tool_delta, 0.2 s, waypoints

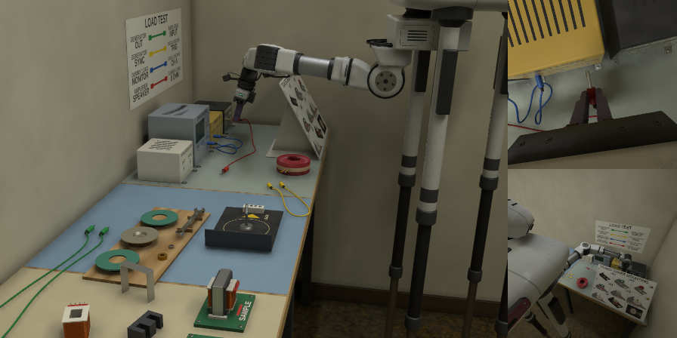R -59 554 2214, -26 96 5, 18 0 98, 14. Base. Camera 640, 0 33 95, 100 -1 0

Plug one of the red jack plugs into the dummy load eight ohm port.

R496498528500500500486 B500500500
